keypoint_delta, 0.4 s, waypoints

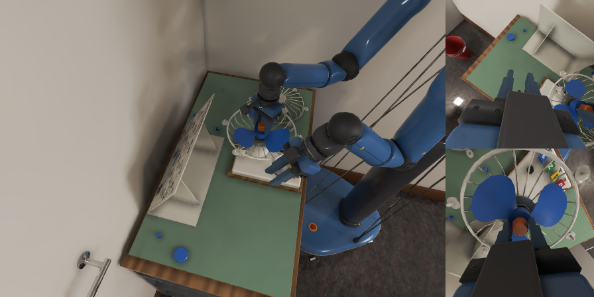R 142 749 616, 0 100 0, 69 0 -72, 39. L 140 659 361, -63 77 -14, -21 0 98, 28. Base. Camera 1806, 0 82 57, 100 0 0

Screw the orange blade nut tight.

R501498500482501451517501548 L500500500 B500500500
